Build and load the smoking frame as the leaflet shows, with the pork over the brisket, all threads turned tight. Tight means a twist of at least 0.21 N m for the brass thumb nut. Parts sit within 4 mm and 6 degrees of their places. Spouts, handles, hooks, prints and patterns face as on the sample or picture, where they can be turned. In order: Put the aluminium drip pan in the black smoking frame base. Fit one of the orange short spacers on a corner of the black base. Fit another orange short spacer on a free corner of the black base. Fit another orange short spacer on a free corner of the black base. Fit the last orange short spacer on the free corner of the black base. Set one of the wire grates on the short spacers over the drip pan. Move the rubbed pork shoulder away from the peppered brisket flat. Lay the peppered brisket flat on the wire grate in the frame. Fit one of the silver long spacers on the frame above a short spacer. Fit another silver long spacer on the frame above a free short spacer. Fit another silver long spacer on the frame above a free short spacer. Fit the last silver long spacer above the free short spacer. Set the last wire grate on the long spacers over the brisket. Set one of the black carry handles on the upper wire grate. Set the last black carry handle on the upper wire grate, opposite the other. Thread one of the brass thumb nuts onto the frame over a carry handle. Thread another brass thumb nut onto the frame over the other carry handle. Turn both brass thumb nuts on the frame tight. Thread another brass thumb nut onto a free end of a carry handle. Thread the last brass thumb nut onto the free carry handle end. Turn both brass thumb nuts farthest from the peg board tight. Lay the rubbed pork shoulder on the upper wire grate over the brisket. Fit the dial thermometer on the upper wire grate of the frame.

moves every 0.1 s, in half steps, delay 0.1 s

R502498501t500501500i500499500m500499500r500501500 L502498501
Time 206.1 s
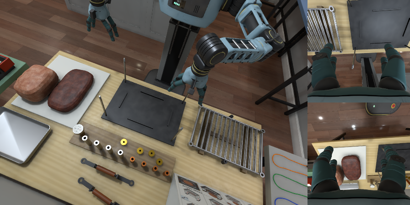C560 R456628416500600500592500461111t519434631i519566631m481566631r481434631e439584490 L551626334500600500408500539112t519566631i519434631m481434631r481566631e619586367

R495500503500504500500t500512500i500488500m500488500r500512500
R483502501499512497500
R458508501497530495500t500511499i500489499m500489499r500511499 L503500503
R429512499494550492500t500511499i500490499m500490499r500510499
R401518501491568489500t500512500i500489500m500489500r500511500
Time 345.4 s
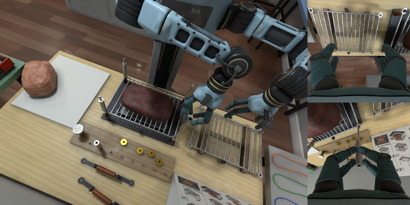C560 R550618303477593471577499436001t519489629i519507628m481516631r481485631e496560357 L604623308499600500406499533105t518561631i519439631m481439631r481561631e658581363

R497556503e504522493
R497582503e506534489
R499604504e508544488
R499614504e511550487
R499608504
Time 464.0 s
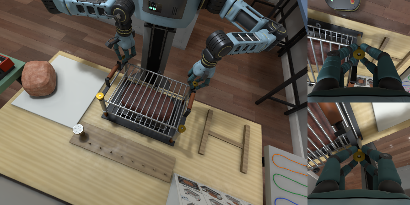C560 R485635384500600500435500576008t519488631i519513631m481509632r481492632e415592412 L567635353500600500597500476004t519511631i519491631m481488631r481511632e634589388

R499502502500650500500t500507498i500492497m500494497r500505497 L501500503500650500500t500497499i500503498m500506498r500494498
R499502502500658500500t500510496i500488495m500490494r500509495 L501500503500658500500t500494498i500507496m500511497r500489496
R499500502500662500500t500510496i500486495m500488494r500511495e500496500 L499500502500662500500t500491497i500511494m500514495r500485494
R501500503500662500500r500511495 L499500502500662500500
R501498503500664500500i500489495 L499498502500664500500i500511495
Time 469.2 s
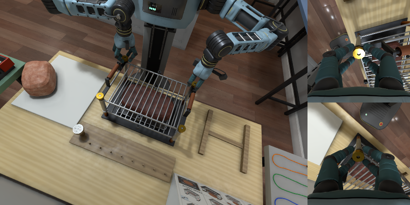C560 R485635384500600500586500551018t519483631i519517631m481517631r481483631e415592412 L567635353500600500460500408019t519517631i519483631m481482631r481517631e635588388

R501500503500338500500 L499500502500340500500
R501498503500338500500e501496498 L499500502500340500500
R499498502500340500500 L499498502500340500500
R499498502500340500500 L499498502500340500500
R499500502500340500500 L499498502500340500500
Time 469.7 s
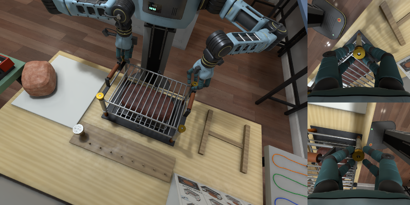C560 R485635384500600500498500600018t519483631i519517631m481517631r481483631e415592412 L567635353500600500560500420019t519517631i519483631m481482631r481517631e635589388

R499500502498346499500t500505500i500495500m500495500r500505500 L501500503500346500500t500495500i500505500m500504500r500495500e500498500
R499500502498380499500 L501500503500380500500
R499498504498422499500t500505500i500495500m500495500r500505500 L501500503500422500500t500495500i500505500m500504500r500495500
Rt500505500i500500499m500495500r500505500 Lt500495500i500505500m500504500r500495500
R501500503500496500500t500505500i500501500m500495500r500505500 L499498502500494500500t500495500i500505500m500504500r500495500
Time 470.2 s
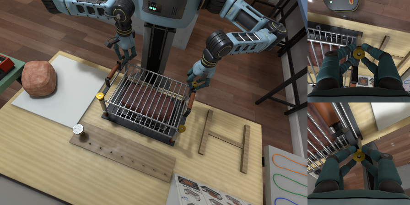C560 R485635384500600500425500566009t519488631i519513631m481512631r481488631e415592412 L567635353500600500600500490008t519512631i519488631m481486631r481512631e635589388

R501500503500544500500t500506500i500501500m500495500r500505500 L499500502500544500500t500495500i500505500m500504500r500495500
R501502503500592500500t500506499m500495500r500505500 L499500502500592500500t500495500i500505500m500505500r500494500
R499502502500628500500t500503499i500497499m500497499r500502499e501498498 L499502502500630500500t500495500i500505500m500505500r500494500
R499502502500650500500t500506497i500491497m500492497r500507497 L499500502500650500500m500505500
R499502502500658500500t499509495i500486495m500488494r500512494 L499502504500658500500t499497499i500504498m500503499r500495498e497496497
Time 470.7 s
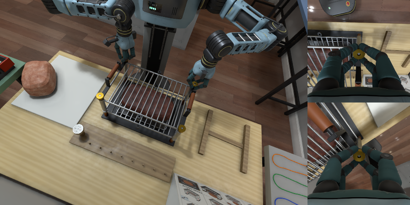C560 R485636384500600500458500591005t519492632i519514631m481507631r481493631e415592412 L567635353500600500587500450000t519507632i519491632m481491632r481509633e635589388

R501500504500662500500t499510496i500486495m500486494r500513494 L499502504500662500500t499494497i500509496m500507497r500490495
R501500504500662500500t499509496m500488494 L499502504500662500500t499491495i500514493m500512494r500486493
R501500504500664500500 L499500504500662500500t499489495i500516492m500514493r500484492
R501500503500664500500e501498498 L499500504500664500500
R501500504500664500500 L499500504500664500500i500515493m500512494
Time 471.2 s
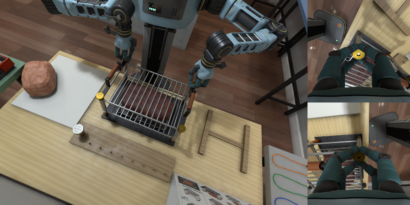C560 R485636384500600500559500581000t519494631i519509630m481504630r481496630e415593412 L567636353500600500500500400000t519505631i519493631m481493631r481506631e635589388

R501498504500664500500 L499500504500664500500
R501498504498662499500 L499500504500664500500
R501500504498662499500 L499500504500664500500
R501500504498662499500 L499498504499664502500
R501500504501664498500 L499498504499664502500e502494501
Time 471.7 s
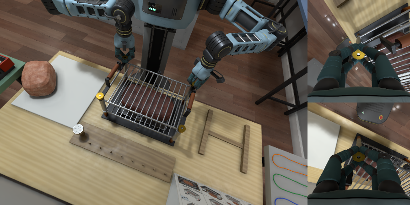C560 R485636383499600500599501487000t519494631i519508630m481504630r481495630e415593412 L567636353501600500412501453000t519503631i519493631m481493631r481506631e635589388

R501498504501664498500 L501500504499664502500
R501498504501664498500e499500502 L501500504500664500500
R503500505500664500500 L501500504500662500500
R503500503498664499500 L499500502500662500500
R503500503498664499500 L499500502500662500500
